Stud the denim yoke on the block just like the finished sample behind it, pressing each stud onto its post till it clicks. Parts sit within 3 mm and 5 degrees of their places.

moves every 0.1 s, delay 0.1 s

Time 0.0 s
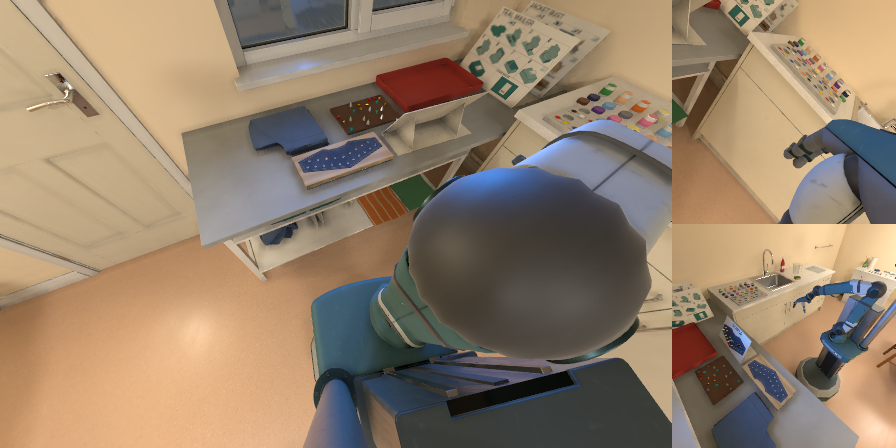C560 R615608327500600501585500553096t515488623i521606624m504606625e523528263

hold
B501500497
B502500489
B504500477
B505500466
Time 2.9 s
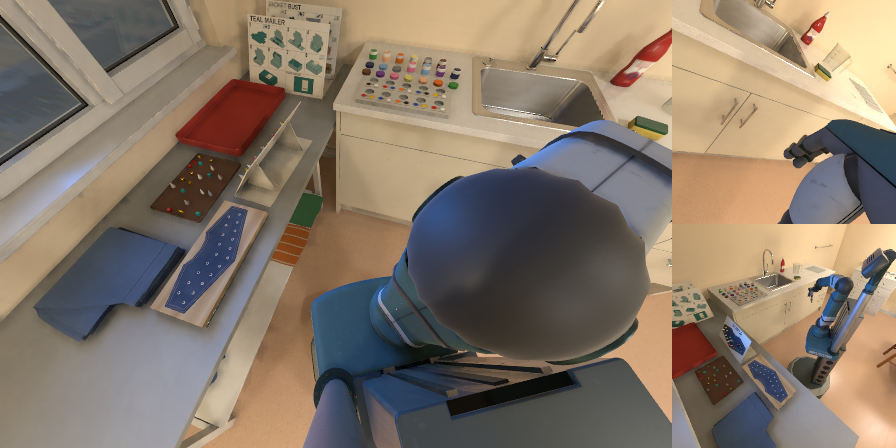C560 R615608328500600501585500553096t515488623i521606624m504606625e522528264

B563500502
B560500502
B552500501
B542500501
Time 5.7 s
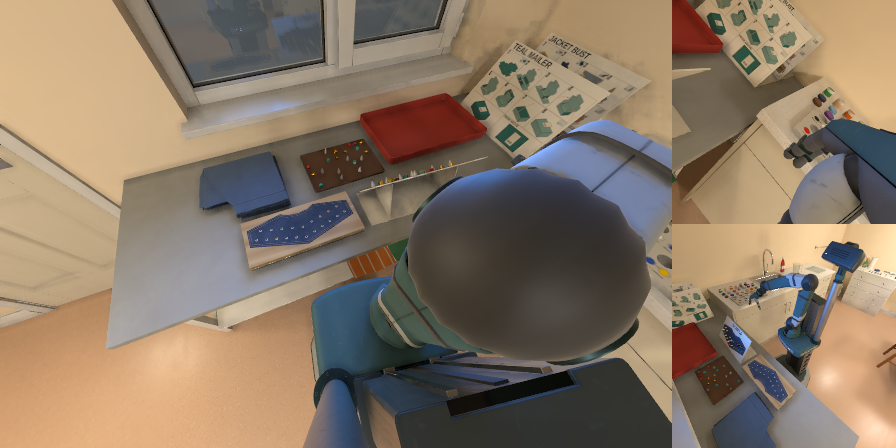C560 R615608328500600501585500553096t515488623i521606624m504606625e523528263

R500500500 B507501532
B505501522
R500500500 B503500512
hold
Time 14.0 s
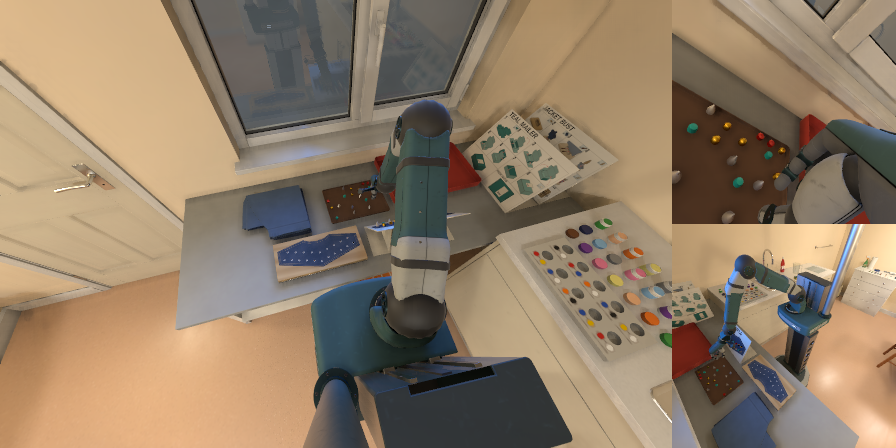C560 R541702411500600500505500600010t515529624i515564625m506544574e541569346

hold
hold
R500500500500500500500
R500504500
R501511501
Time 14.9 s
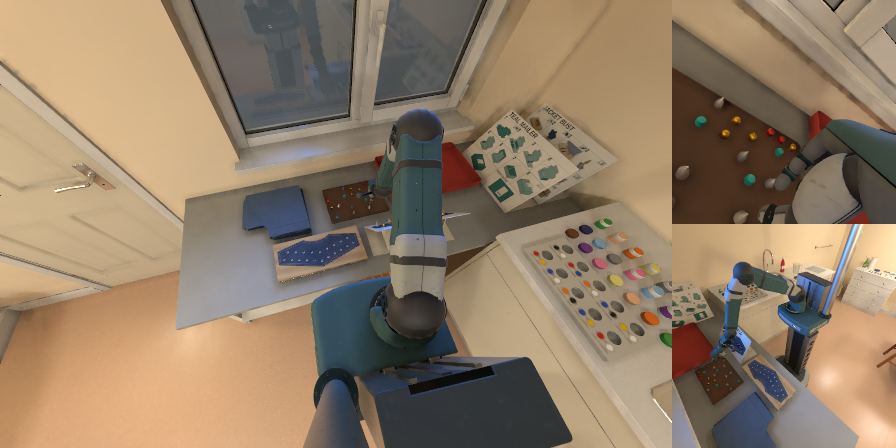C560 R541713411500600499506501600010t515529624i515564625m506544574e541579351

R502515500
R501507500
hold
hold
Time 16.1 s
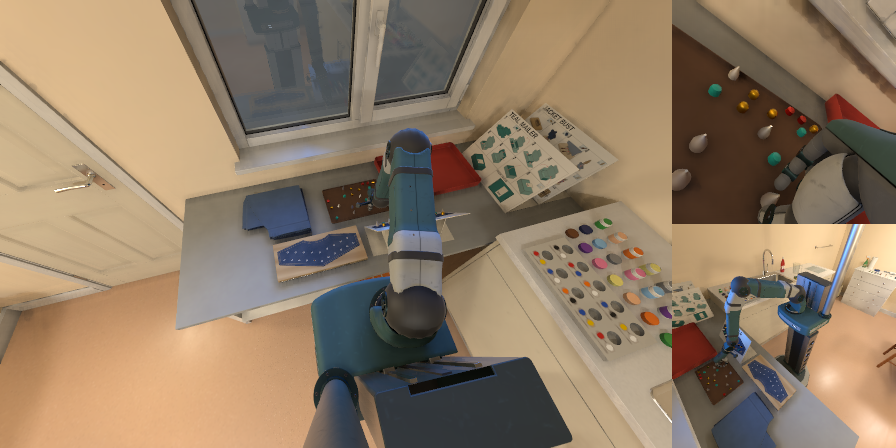C560 R542726412500600500506500600010t515529624i515564625m506544574e542590355

R500504500
hold
hold
R500500499
R500498499
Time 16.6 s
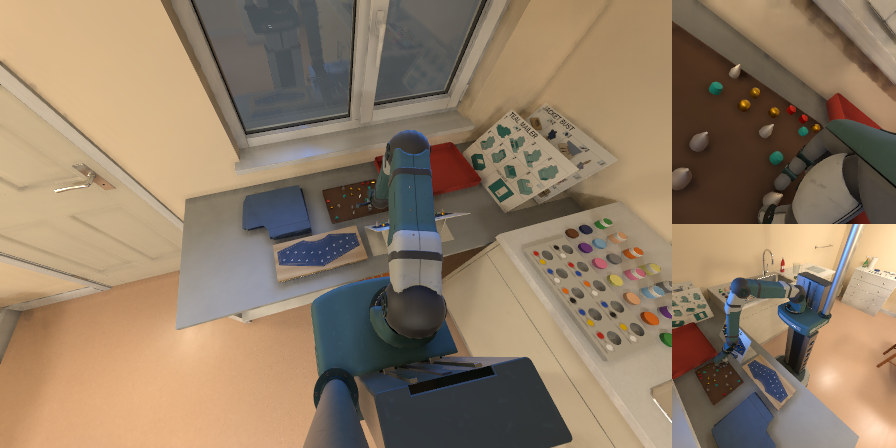C560 R541727412500600500506500600010t515530624i515564625m506544574e542590355

R499498499
R499499498
R499501498
R500502500
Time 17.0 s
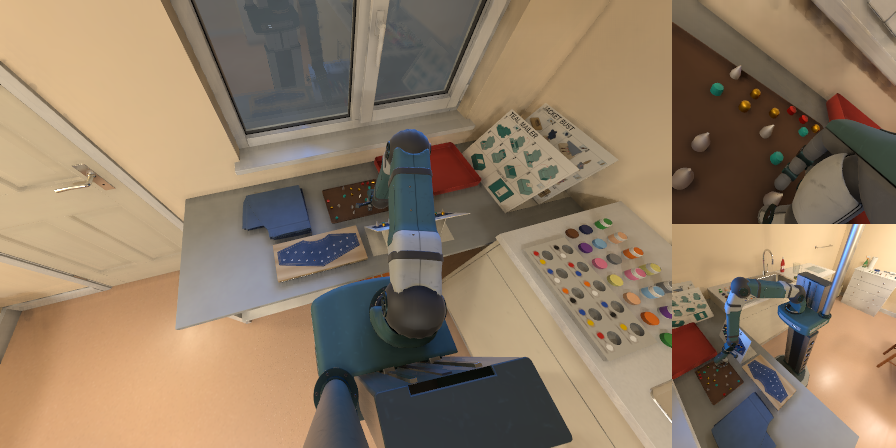C560 R541726411500600500506500600010t515530624i515564625m506544574e541590355

hold
hold
Rt500505500i500496500
hold
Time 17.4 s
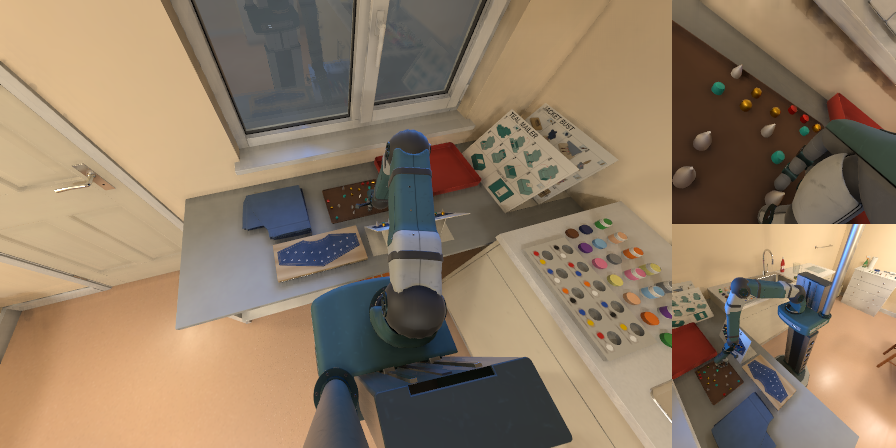C560 R541727411500600500506500600009t515530624i515564625m506544574e541590355

Rt500505500
Rt500504500i501495500
Rt500504500
Rt499500500i500498500
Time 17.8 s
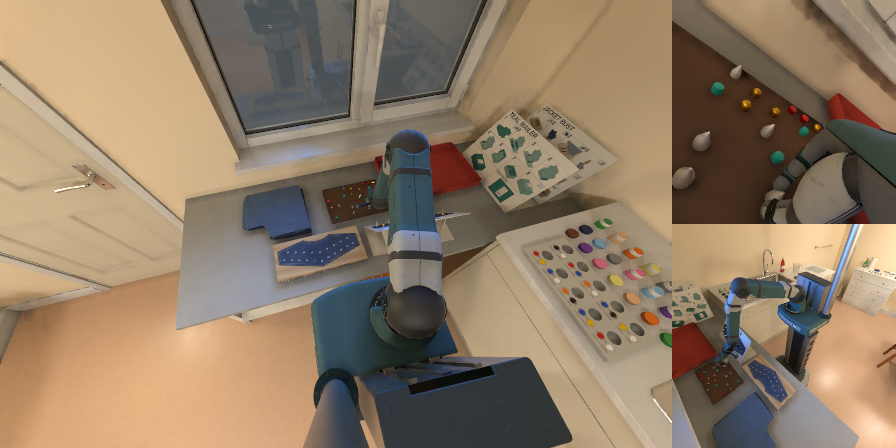C560 R541726411500600500506500600003t515535625i516561626m506544574e541590355

Rt500503498i500495498m500500499
Rt501504498i501495498m500500497
Rt501506498i501494498
Rm500500497
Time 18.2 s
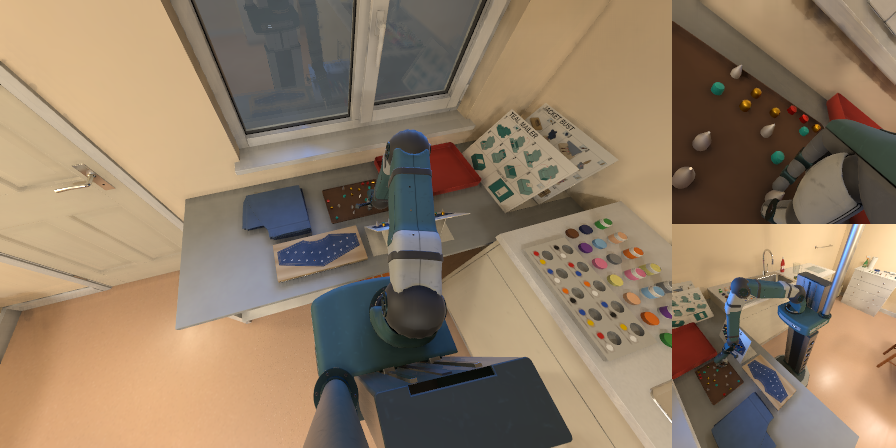C560 R541727411500600500506500600002t515535624i516560625m507544571e541590355

Rm500500497
Rm500500497
hold
R500499499
R500489499
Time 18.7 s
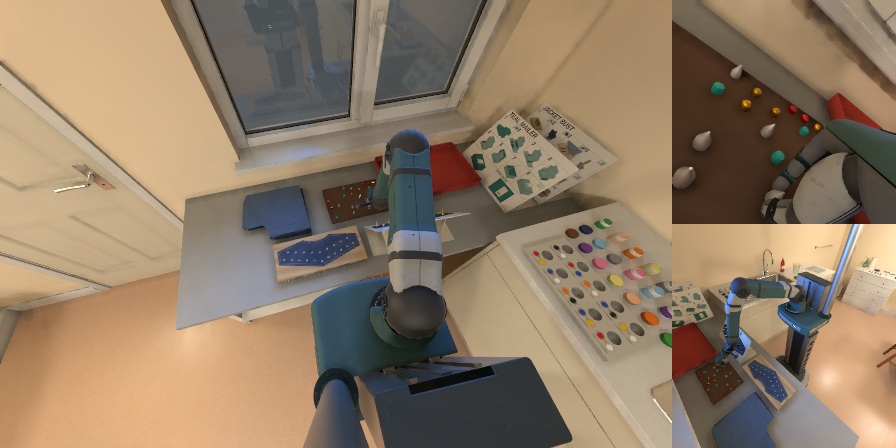C560 R541727411500600500506500600002t515535624i516560625m507544568e541590355

R499478500
R496469497
R491466491500498500500
R482464482500496500500
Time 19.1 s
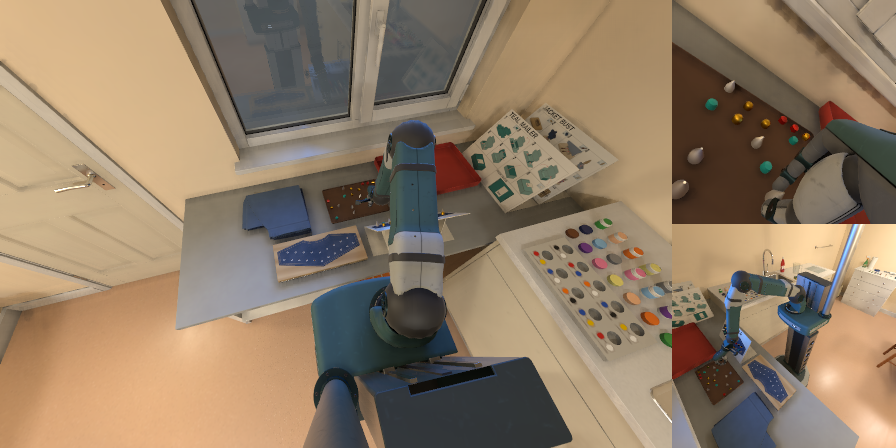C560 R539715409500600500505500600002t515535624i516560625m507544568e540579351

R474465474500495500500
R469472466500493500500
R468481459499493500500
R470490454499493500500
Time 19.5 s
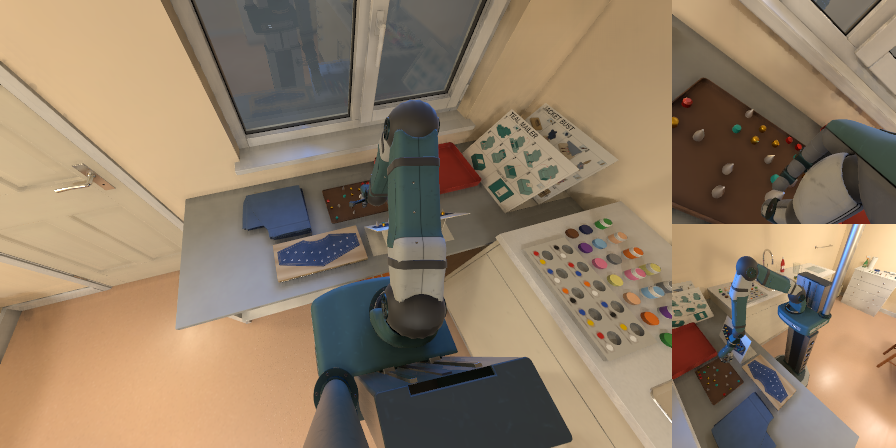C560 R528703396500600500496500600002t515535624i516560625m507544568e534565344

R474498450499493500500
R481505447500494500500
R487511447500496500500
R492517450499497501500
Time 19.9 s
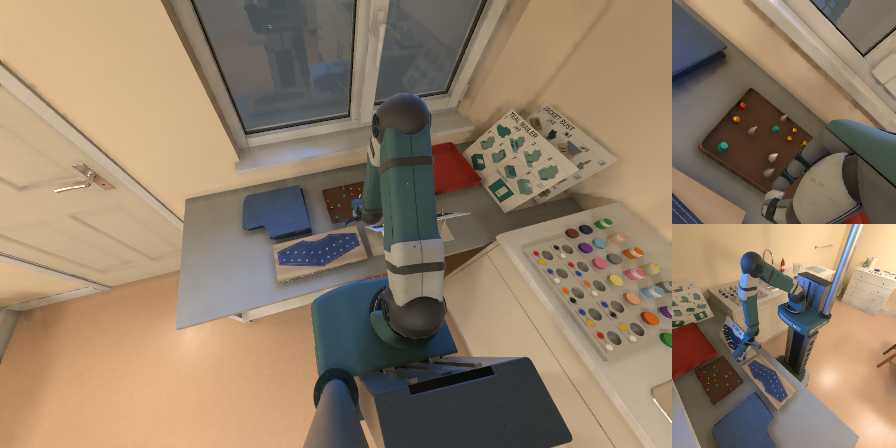C560 R520704374500600501487499599002t515535624i516560625m507544568e528564343

R495521455499497500500
R498521469
R499517484
R499510494
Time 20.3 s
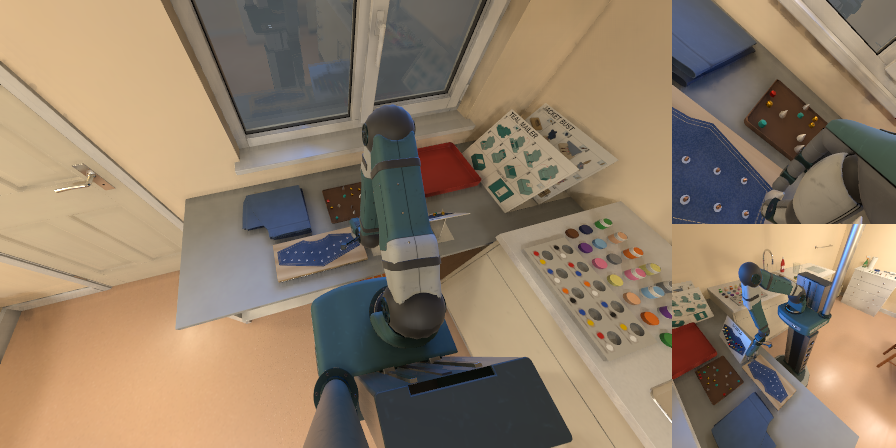C560 R519712360500600500485500599002t515535624i516560625m507544568e525573347

R499504498
hold
R500500500500500500500
R500501501
R500508501
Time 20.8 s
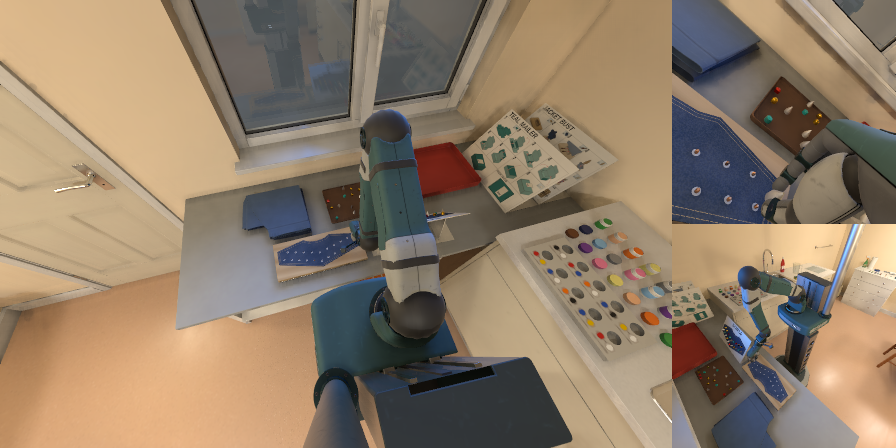C560 R519713360500600500485500599002t515535624i516560625m507544568e525574348

R500515501
R500515500
R500511500
R500507500
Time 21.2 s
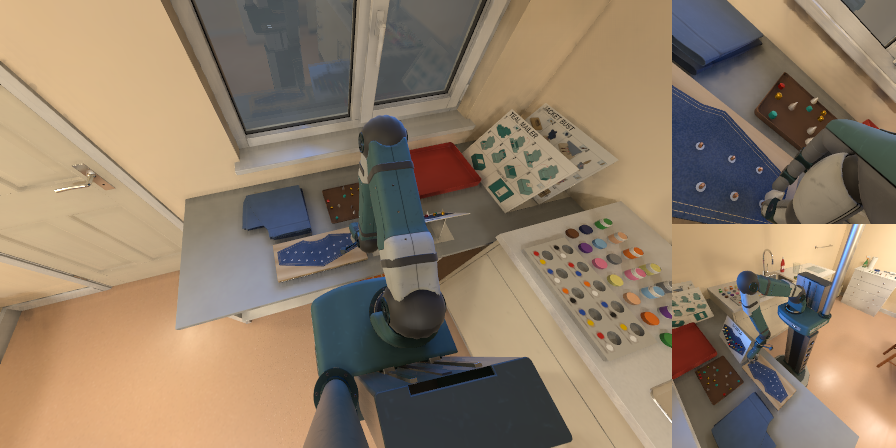C560 R519719360500600500485500599002t515535624i516560625m507544568e524580350

R500505500
R500503500
hold
hold
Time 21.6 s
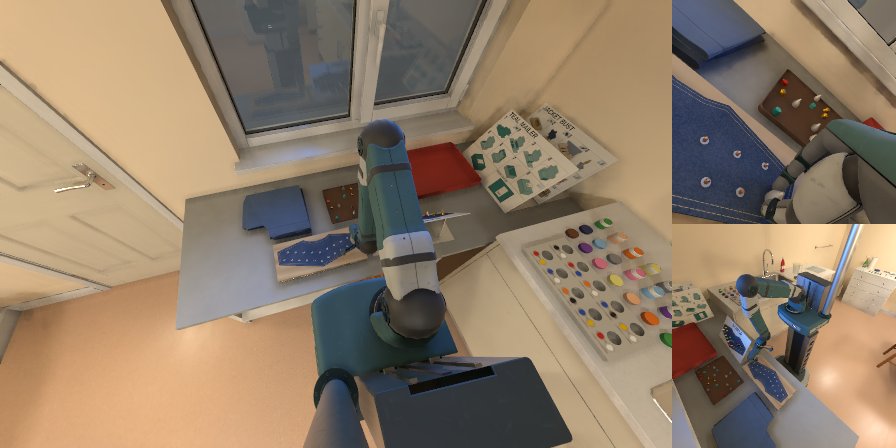C560 R519721360500600500485500599002t515535624i516560625m507544568e524582351

hold
Rt500502500i500498500
Rt500501500i500499500
Rt500498500i500502500
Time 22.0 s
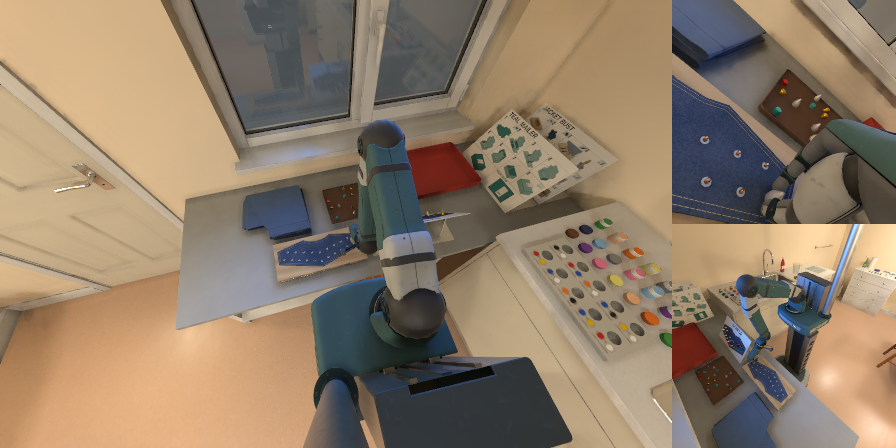C560 R519720360500600500485500599003t515535624i516560626m507544568e524582351

Rt500497500i500504500
hold
Rt500498500
Rt500498500m500500502
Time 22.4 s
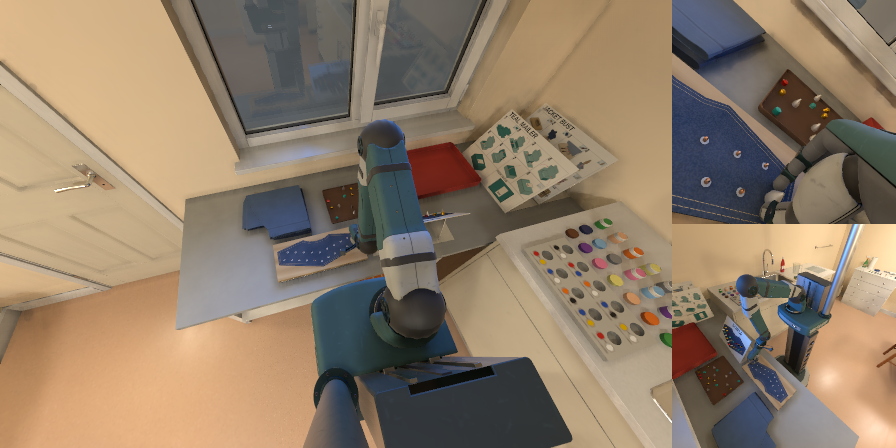C560 R519720360500600500485500599007t515532624i516564626m507544568e524582351

Rt500498500m500499504
R501494500
R501483500m500499503
R498477504m500500502
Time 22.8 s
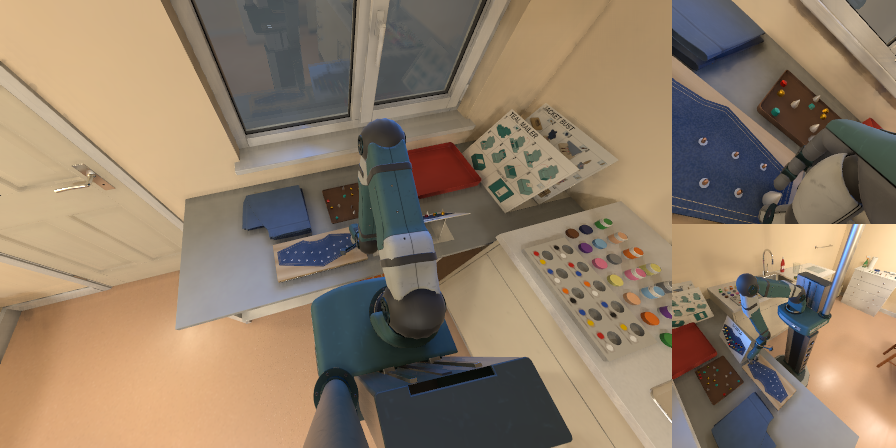C560 R519717360500600500485500599009t515530624i516564626m507543572e524578350

R493479513500499500500m500500502
R487485525500498500500t500499500
R482492536500497500500
R479497543500496500500
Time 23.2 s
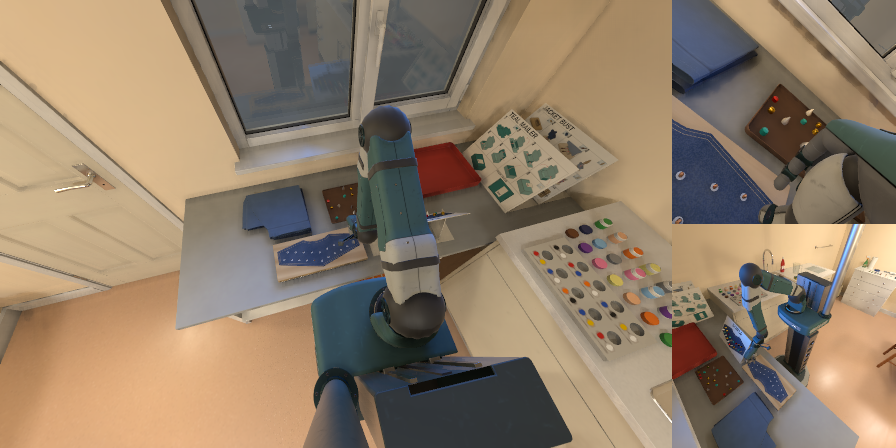C560 R514711370500600500482500598009t515529624i516564626m507543574e523570346

R478499545500496500500
R478500545500497500500
R478500545500497500500
R477500545500497500500
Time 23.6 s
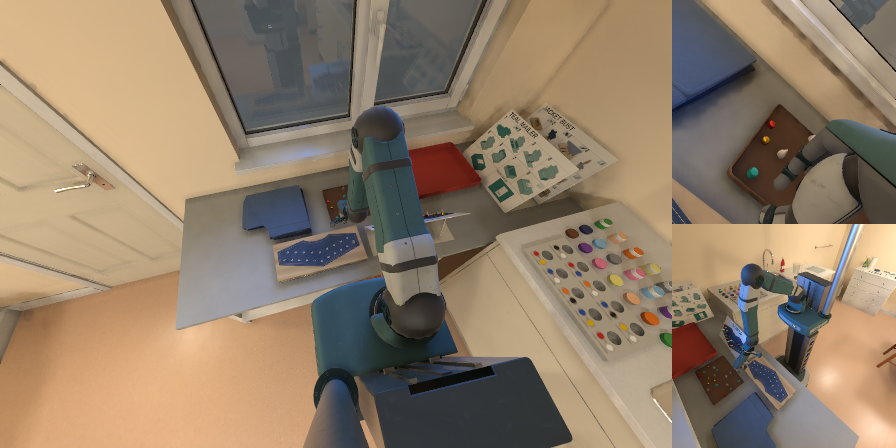C560 R505711389500600499477501597010t515529624i516564626m507543574e519572346

R477501545
R479506541501498500500
R481512537501498500500
R486516528
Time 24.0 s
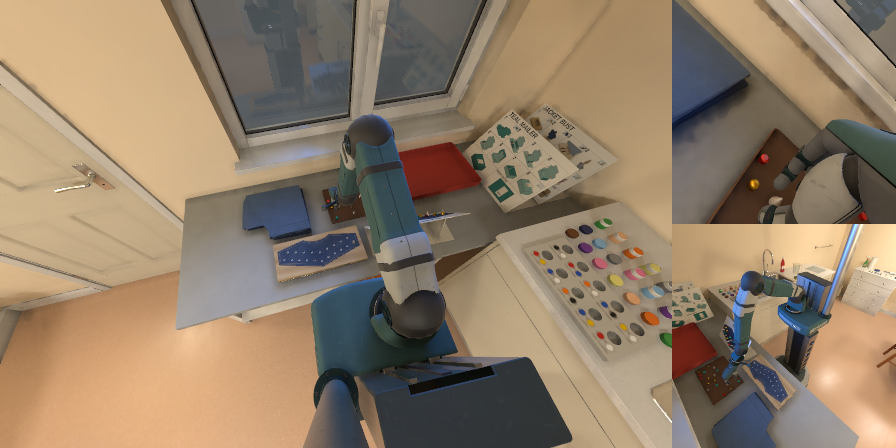C560 R496714406500600499474501596010t515529624i516564626m507543574e516579348

R492515516
R497511506
hold
R500501500
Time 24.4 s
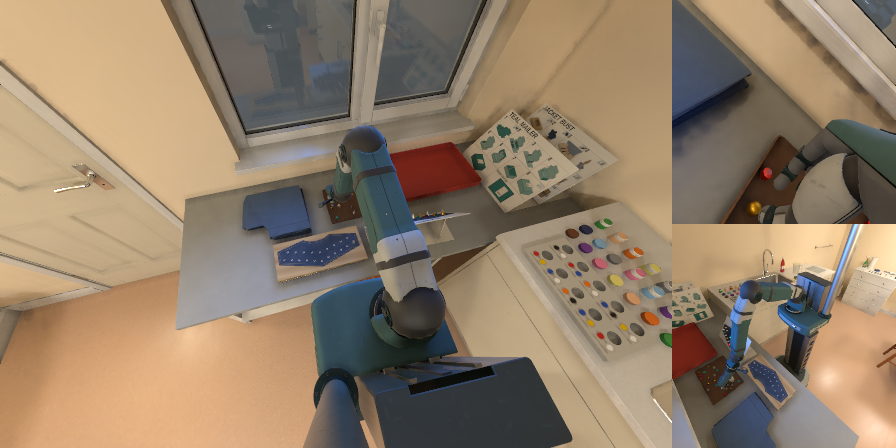C560 R494718411500600500473500596010t515529624i516564626m507543574e515585350

hold
hold
R500508500
R500515500500500500500
R500517500
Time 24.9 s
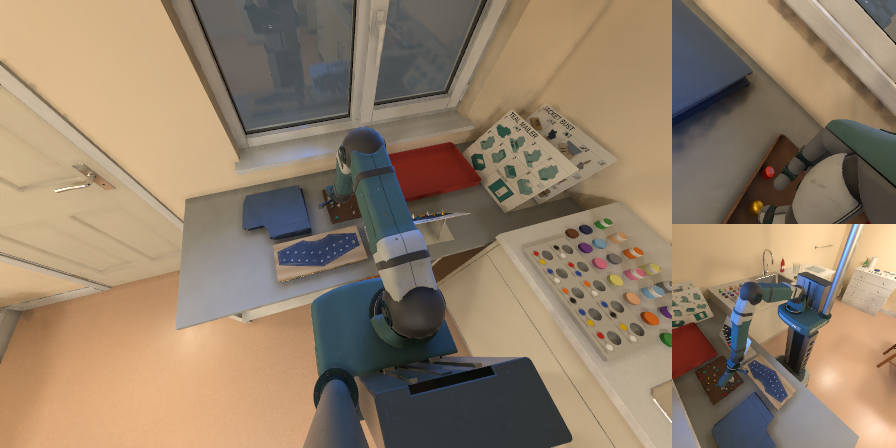C560 R494721411500600500473500596010t515529624i516564626m507543574e514588351

R500514499t501501500i500498500
R500511500t501505499i500494499m500501499
R500509500t501500500i500499500m499501500
Rt500501500
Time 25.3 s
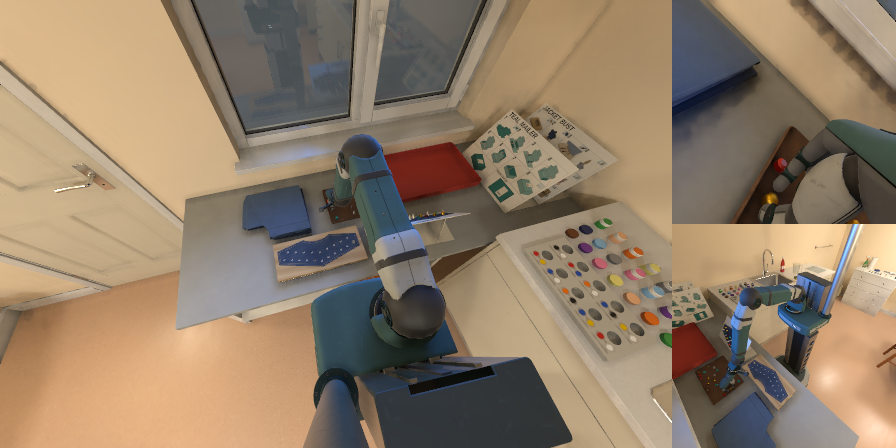C560 R494727411500600500473500596006t515532624i516561625m507544573e514592352

hold
Rt500503500i500496500m500500501
R500501500t500504500
Rt500504500i500495500
Rt499500500i500498499
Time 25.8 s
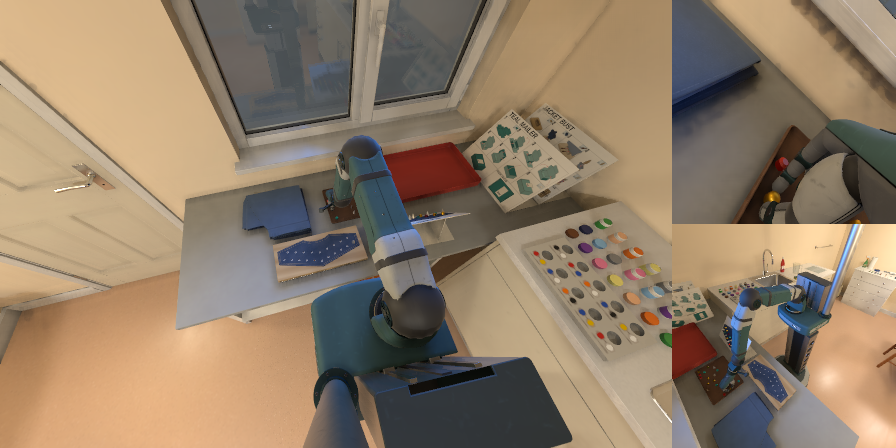C560 R494727411500600500473500596004t515533624i516559626m506544574e514592352

Rt500504499i501495498m500500498
Rm500500497
Rt501505499i501495499
Rm500500497
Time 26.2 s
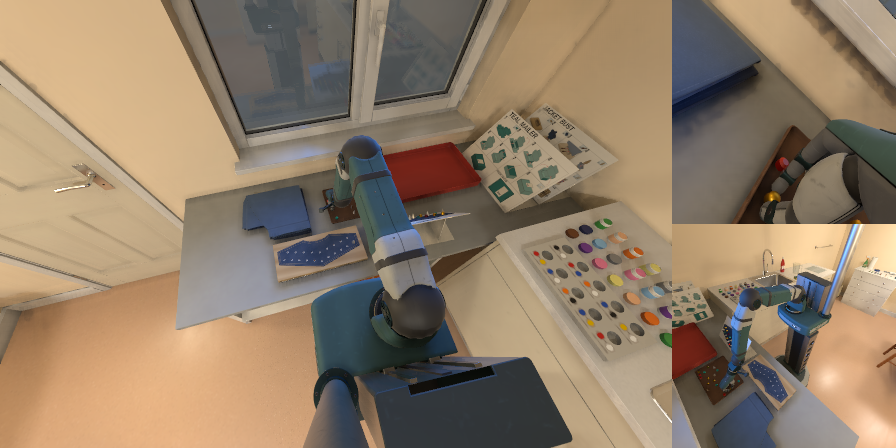C560 R494727411500600500473500596003t515533624i516558625m506544572e514592352

Rm500500497
Rm500500497
hold
R500499499
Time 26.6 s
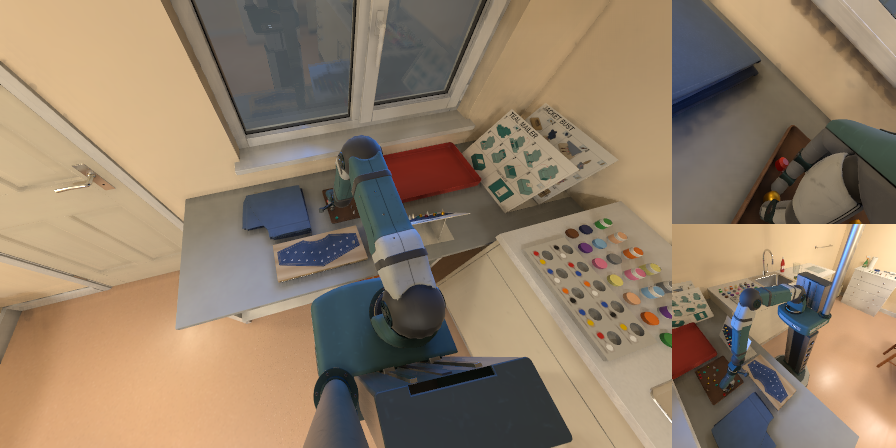C560 R494727411500600500473500596003t515533624i516558626m506544569e514592352

R500490499
R501479499
R503472494
R506472486
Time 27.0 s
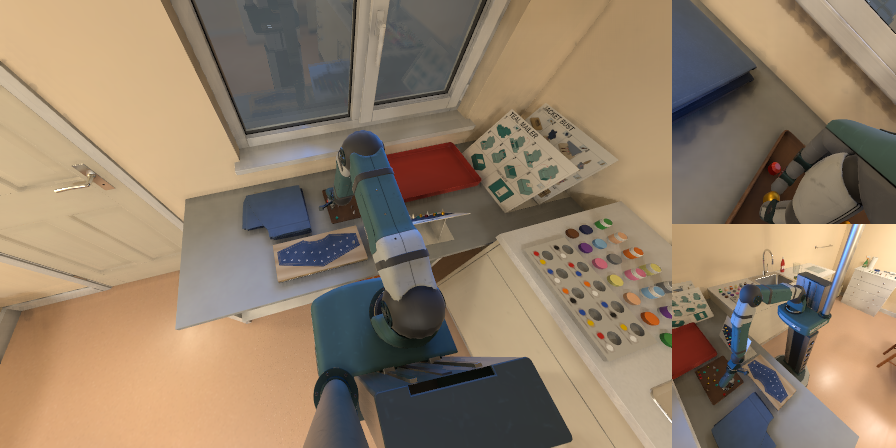C560 R495719410500600500473500596003t515533624i516558626m506544569e515585351

R511475473500501500500
R516480462
R519488455500502500500
R521496453
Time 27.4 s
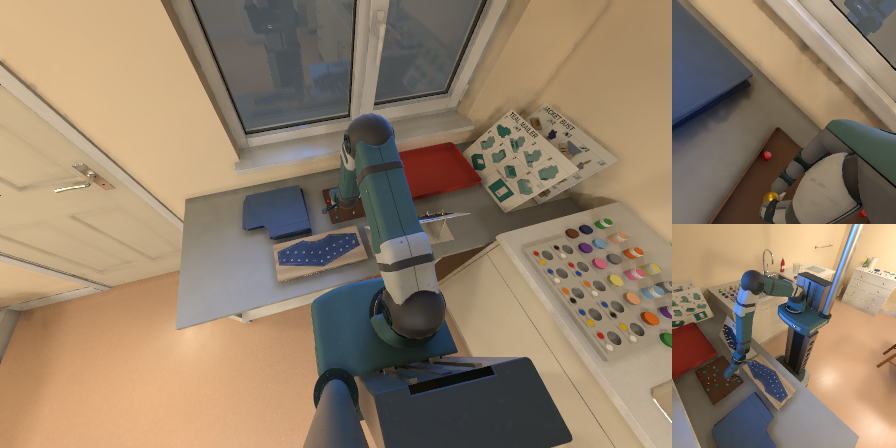C560 R500711395500600501475499597003t515533624i516558626m506544569e517573346

R521500452499502500500
R520501452499502500500
R519501454499502500500
R517503460499502500500
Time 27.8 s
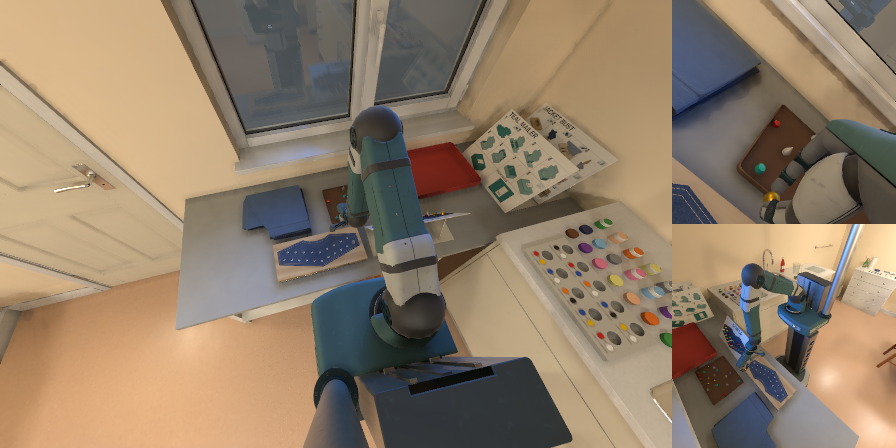C560 R509711375500600500478500598003t515533624i516558626m506544569e520570345

R513506471
R508508483
R503506493500500500500
hold
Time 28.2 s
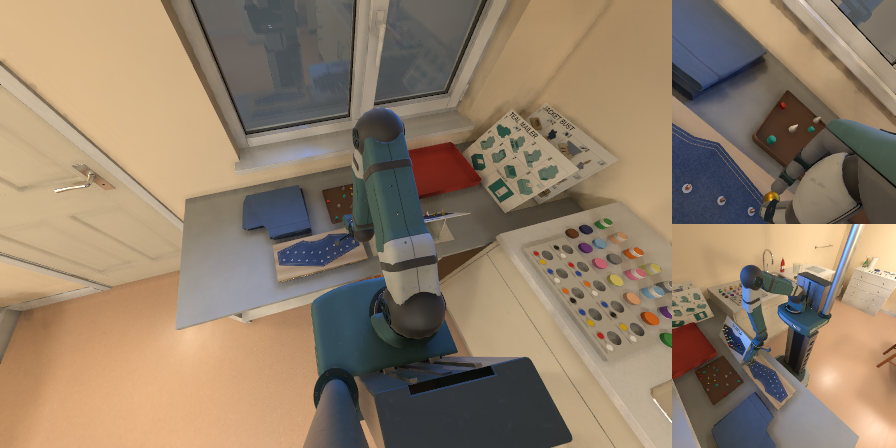C560 R512713367500600500479500598003t515533624i516558626m506544569e521573347

hold
hold
R500508500
R500516500
R500516500
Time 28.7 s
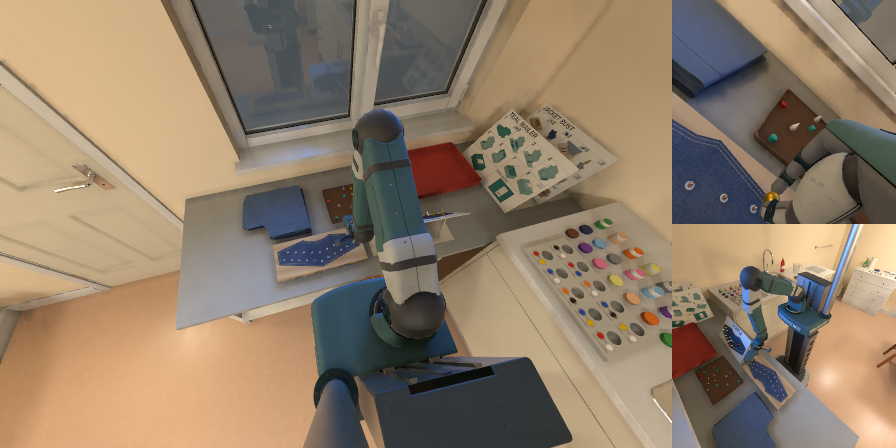C560 R512716367500600500479500598003t515533624i516558626m506544569e520576348

R500510500
R501506500
R500505500
hold
